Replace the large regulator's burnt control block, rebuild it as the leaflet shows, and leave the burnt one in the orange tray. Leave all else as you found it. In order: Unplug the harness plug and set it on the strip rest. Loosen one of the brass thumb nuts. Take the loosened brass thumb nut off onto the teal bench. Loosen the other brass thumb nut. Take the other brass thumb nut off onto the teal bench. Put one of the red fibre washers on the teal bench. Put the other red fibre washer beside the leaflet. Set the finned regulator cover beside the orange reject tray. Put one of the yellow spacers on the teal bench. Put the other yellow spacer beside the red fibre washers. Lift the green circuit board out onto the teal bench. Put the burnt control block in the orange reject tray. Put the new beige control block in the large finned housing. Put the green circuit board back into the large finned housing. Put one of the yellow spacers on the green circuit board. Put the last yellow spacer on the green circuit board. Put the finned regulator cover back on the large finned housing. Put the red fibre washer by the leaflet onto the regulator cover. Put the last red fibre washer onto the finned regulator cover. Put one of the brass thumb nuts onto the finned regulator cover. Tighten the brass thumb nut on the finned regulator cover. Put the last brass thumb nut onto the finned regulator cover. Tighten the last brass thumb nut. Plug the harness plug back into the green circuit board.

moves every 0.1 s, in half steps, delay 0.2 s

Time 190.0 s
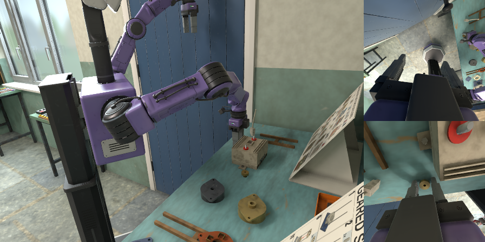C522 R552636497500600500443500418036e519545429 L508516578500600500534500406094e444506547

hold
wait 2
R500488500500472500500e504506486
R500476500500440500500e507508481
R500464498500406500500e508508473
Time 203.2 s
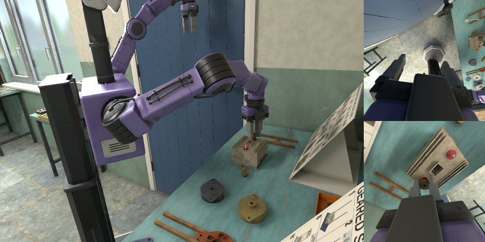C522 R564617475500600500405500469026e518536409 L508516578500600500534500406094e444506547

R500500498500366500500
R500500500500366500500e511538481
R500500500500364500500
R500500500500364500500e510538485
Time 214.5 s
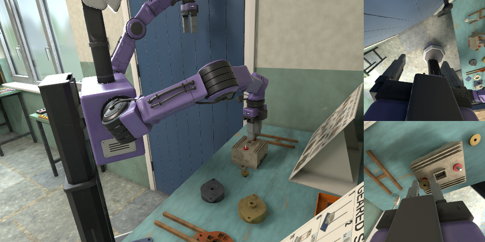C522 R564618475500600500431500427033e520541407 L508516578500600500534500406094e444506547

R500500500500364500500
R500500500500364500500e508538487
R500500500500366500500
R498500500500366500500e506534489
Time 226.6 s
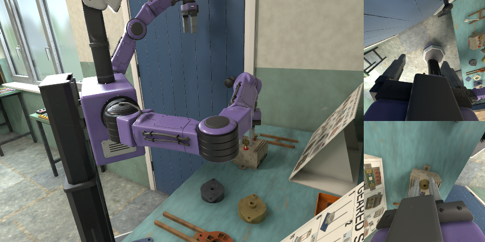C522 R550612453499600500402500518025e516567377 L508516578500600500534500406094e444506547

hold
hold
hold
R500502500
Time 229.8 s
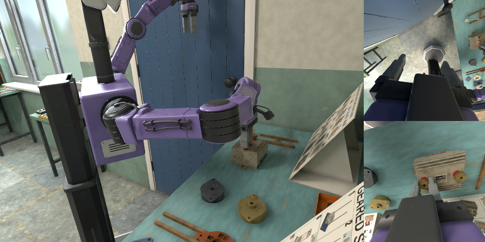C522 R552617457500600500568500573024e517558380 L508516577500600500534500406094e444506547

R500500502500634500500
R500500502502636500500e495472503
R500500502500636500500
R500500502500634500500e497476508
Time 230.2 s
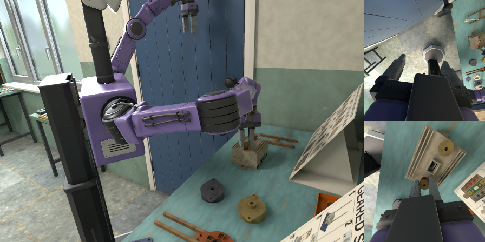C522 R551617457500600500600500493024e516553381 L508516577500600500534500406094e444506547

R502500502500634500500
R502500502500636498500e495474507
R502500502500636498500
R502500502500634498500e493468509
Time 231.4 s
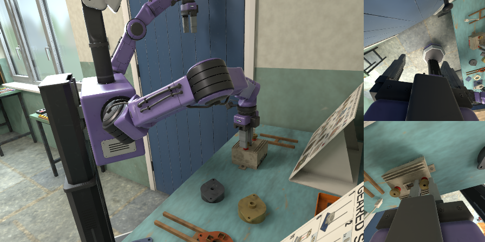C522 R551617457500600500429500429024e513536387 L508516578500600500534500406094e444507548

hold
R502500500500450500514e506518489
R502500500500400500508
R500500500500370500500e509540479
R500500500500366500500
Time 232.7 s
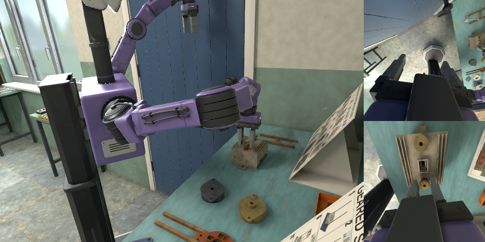C522 R552617457500600500593500462032e516550382 L508516578500600500534500406094e444506547

R500500500500366500500
R500500500500364500500e503530494
R498500500500364500500
R500500500500366498500
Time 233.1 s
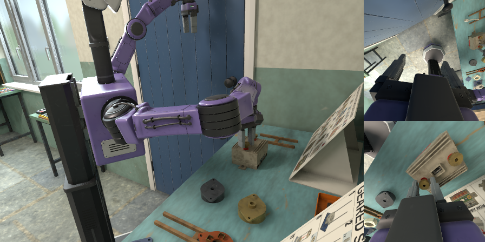C522 R552617457500600500588500548032e517555381 L508516578500600500534500406094e444506547

R500500500500366498500e502526498
R500500500500366500500
R500500500500364500500
R500500500500364500500e500526500
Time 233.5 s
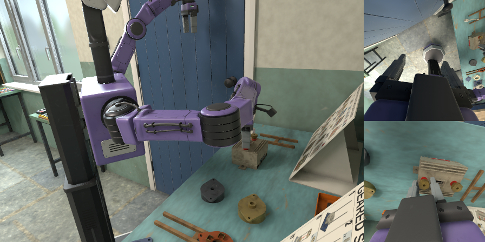C522 R552617457500600500517500599032e517560380 L508516578500600500534500406094e444506547

R498500500500364500500
R500500500500366500500e500530500
R500500500500366500500
R500502500500374500500
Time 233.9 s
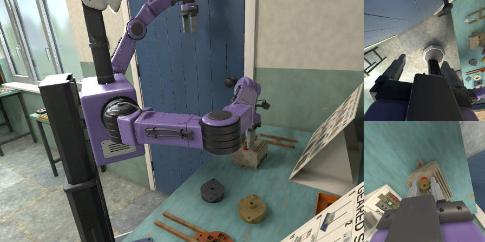C522 R551617457500600500433500574032e518565380 L508516578500600500534500406094e444507548

R500500500500414500500
R500500500500470500468e498510500
R500500500500542500500
R500500500500596500500
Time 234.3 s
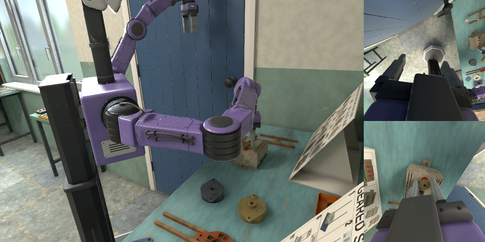C522 R552617457500600500401500514029e518569380 L508516578500600500534500406094e444507548

R500500500500626500500e500478498
R500500500500634500500
R500500500500636500500
R498500500500636500500e498476500
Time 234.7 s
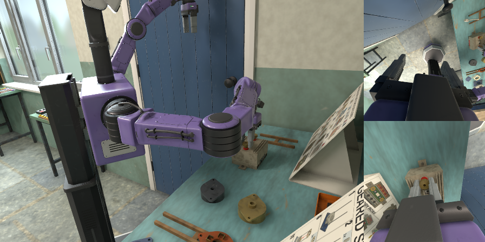C522 R552617457500600500427500568025e518567380 L508516578500600500534500406094e444506547

R498500500500636500500
R500500500500634500500e500480502
R500500502500634500500
R500500502500634500500
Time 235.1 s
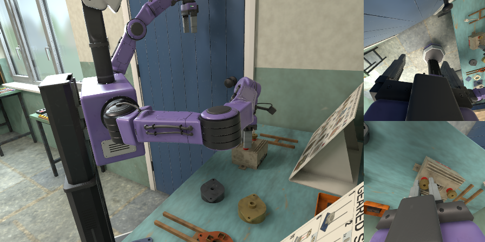C522 R552617457500600500508500600024e517562380 L508516577500600500534500406094e444507548

R500500502500636500500e498476502
R500500502500636500500
R500500502500636500500
R500500502500634500500e497474506
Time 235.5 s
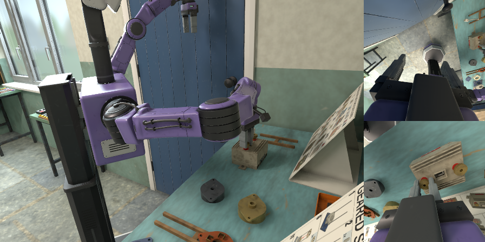C522 R552617457500600500583500556024e517557381 L508516577500600500534500406094e444506547

R500500502500634500500
R500500502500634500500e497476506
R500500502500636500500
R502500502500636500500e495472507
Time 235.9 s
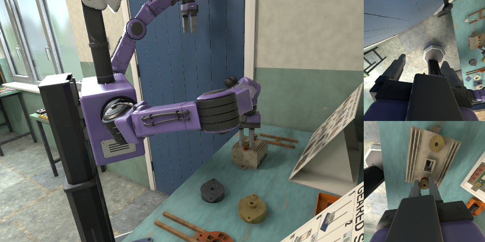C522 R551617457500600500596500471024e516552381 L508516577500600500534500406094e444506547

R502500502500636500500
R502500502500634500500e494472509
R502500502500634500500
R502500502500634500500e494468513
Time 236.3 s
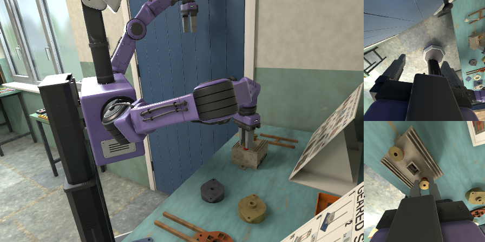C522 R551617457500600500536500407024e515546383 L508516577500600500534500406094e444507548

R502500502500636500500
R502500500500628500500e492468515
R502500500500586500500
hold
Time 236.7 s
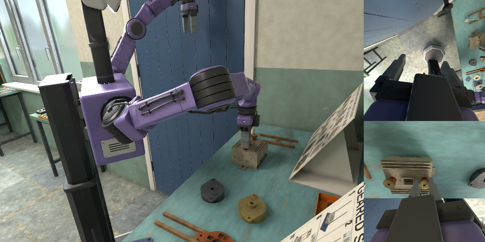C522 R551617457500600500450500413024e514540385 L508516577500600500534500406094e444506547

R502500500500508500500
hold
hold
R502500500500450500514
R502500500500400500508e508530487
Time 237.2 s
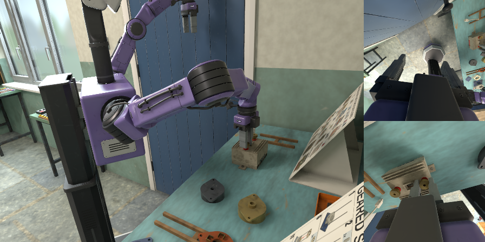C522 R551617457500600500429500430024e513537387 L508516577500600500534500406094e444506548

R500500500500368500500
R498500500500364500500e509538483
R500500500500364500500
R500500500500366500500e508536489
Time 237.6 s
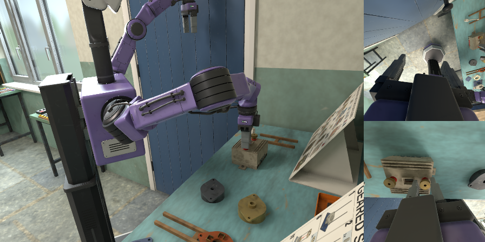C522 R552617457500600500473500404032e514541385 L508516578500600500534500406094e444507548

R500500500500366500500
R500500500500366498500e506534489
R500500500500366500500
R500500500500364500500e505532493
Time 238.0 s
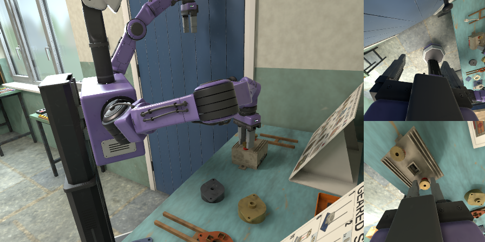C522 R552617457500600500558500419032e516547383 L508516578500600500534500406094e444507548

R500500500500364500500
R500500500500366500500e505530497
R500500500500366498500
R500500500500366498500e503528496
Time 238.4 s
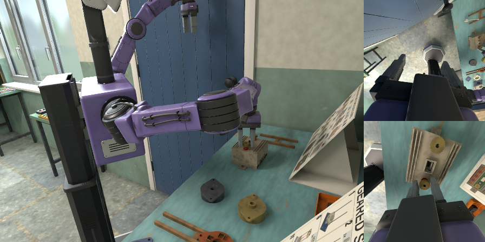C522 R552617457500600500600500495032e517553381 L508516578500600500534500406094e444506547

R500500500500364500500
R498500500500364500500e502528498
R500500500500366500500
R500500500500366500500e502528498
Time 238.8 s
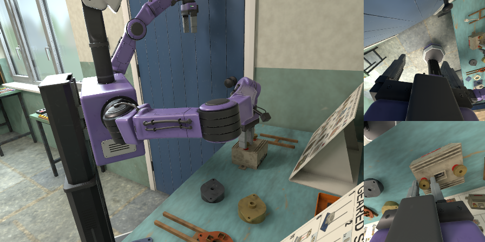C522 R552617457500600500567500575032e517558380 L508516577500600500534500406094e444507548

R500500500500366500500
R500500500500364500500
R500502500500364500500e500528498
R500500500500366500500
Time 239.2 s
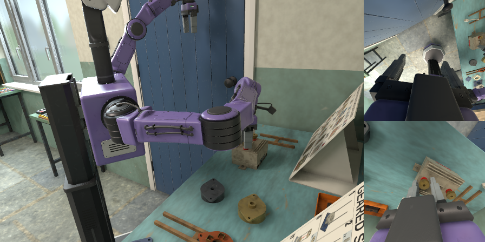C522 R552617457500600500483500599032e518563380 L508516578500600500534500406094e444507548

R500500500500366500500
R500500500500374500500e498526500
R498500500500414500500
R498500500500470500468
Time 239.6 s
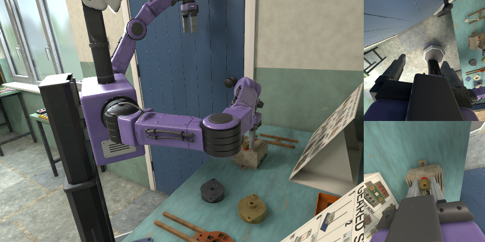C522 R552617457500600500413500549032e518567380 L508516578500600500534500406094e444507548

R500500500500540500500
R500500500500596500500e498482498
R500500500500628500500
R500500500500636500500e498478498
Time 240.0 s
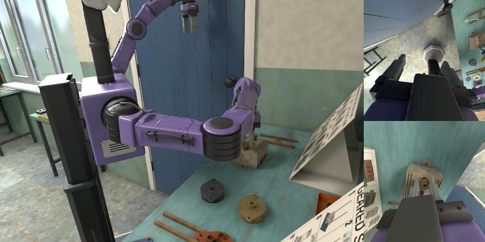C522 R551617457500600500403500523025e518569381 L508516578500600500534500406094e444506547

R500500500500636500500
R500500500500634500500
R500500500500634500500e498476500
R500500500500634500500
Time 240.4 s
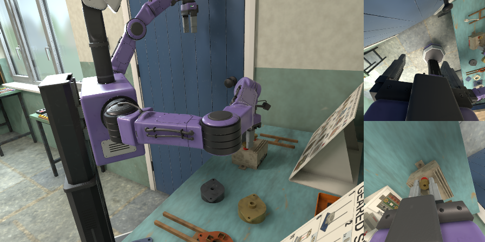C522 R552617457500600500454500589025e518565380 L508516577500600500534500406094e444506547

R500500502500636500500e498478500
R500500502500636500500
R500500502500636500500e498476502
R500500502500634500500
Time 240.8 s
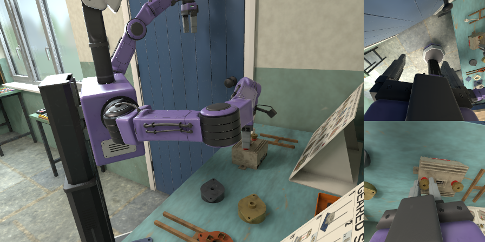C522 R552617457500600500540500591025e517560380 L508516577500600500534500406094e444506548

R500500502500634500500e497476504
R500500502500634500500
R500500502500636500500e497474506
R500500502500636500500
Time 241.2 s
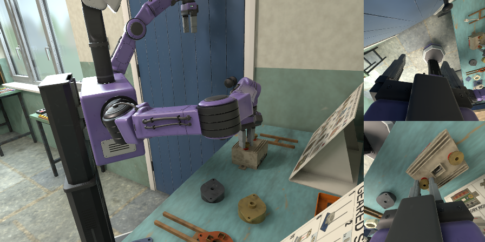C522 R551617457500600500597500526025e517555381 L508516577500600500534500406094e444506547

R500500502500634500500e497474508
R502500502500634500500
R502500502500634500500e496474510
R502500502500636500500
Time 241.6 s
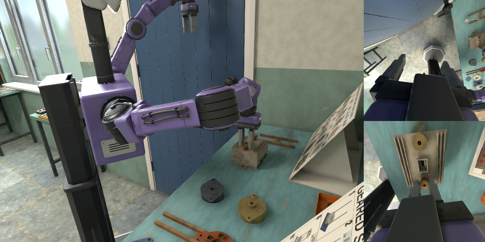C522 R551618457500600500580500440025e516549382 L508516577500600500534500406094e444506547

R502500502500636500500e494468511
R502500502500636500500
R502500502500634500500e492466515
R502500500500626500500
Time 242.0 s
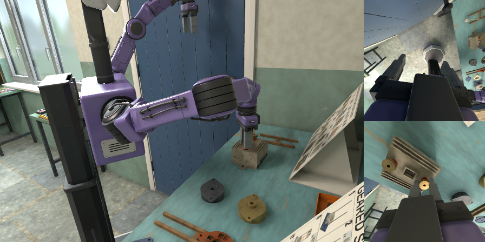C522 R551618457500600500504500400025e515543384 L508516577500600500534500406094e444506547

R502500500500586500500
hold
hold
hold
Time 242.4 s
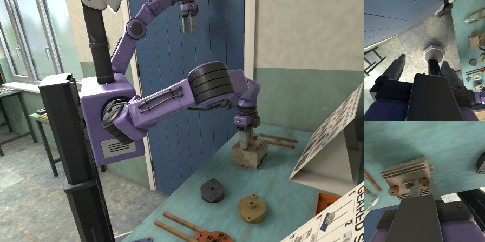C522 R551618457500600500432500427025e513537387 L508516578500600500534500406094e444506548

hold
R502500500500450500515e506520491
R502500500500400500507
R500500500500368500500e511540483
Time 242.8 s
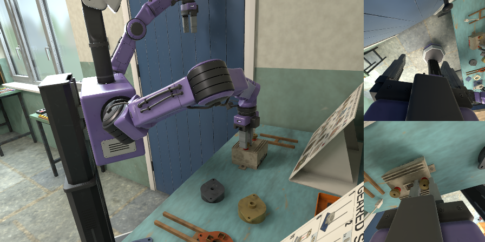C522 R551618457500600500430500429025e513536387 L508516577500600500534500406094e444506548

R500500500500364500500
R500500500500364500500e508538485
R500500500500366500500
R500500500500366500500e506534489
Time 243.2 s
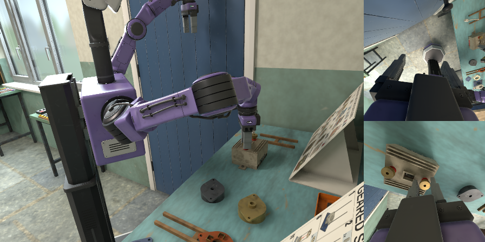C522 R552618457500600500506500400032e515543384 L508516577500600500534500406094e444506548

R500500500500366500500
R500500500500364500500e505532493
R500500500500364498500
R500500500500366498500e505530495
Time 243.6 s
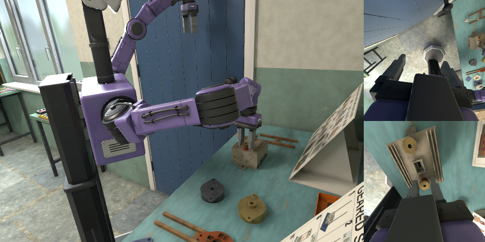C522 R552617457500600500582500442032e516549382 L508516578500600500534500406094e444507548

R498500500500366500500
R498500500498366500500e505530497
R500500500500364500500
R500500500500364500500
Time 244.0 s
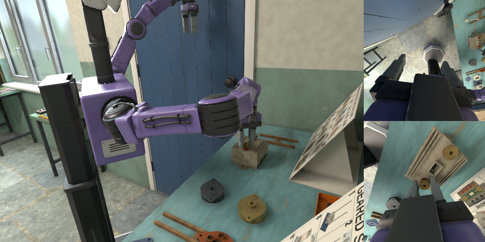C522 R551618457500600500596500528032e517554381 L508516577500600500535500406094e444506547

R500500500500366500500e502526498
R500500500500366500500
R500500500500366500500e502530498
R500500500500364500500
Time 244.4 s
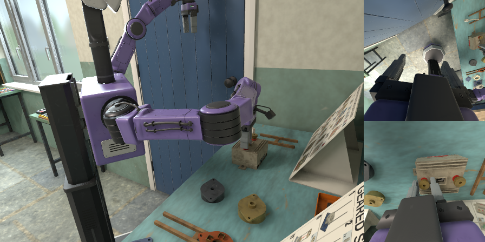C522 R551618457500600500538500592032e517559380 L508516578500600500534500406094e444506547

R500500500500364500500
R500500500500366500500e500526498
R500500500500366500500
R500502500500366500500
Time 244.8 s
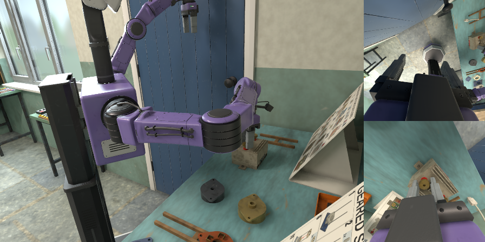C522 R552617457500600500451500587032e518564380 L508516578500600500534500406094e444506547

R500500500502372500500e500526500
R500500500500414500500
R500500500500470500468
R500500500500542500500
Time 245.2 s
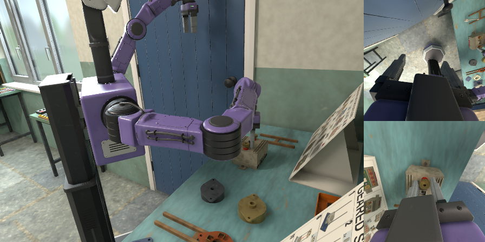C522 R552618457500600500402500521032e518569380 L508516578500600500534500406094e444506547

R498500500500596500500e498484498
R500500500500626500500
R500500500500634500500
R500500500500636500500e500476500
